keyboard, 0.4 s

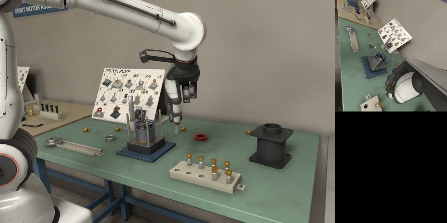R 13 252 798, 1 100 -1, -14 1 99, 5, tips 22 53 176, 33 76 177, 9 81 178, -14 61 79, -31 60 72. Base. Camera 432, -2 28 96, 100 5 0

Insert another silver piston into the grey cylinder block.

> a49 r21 w77 q7 x5
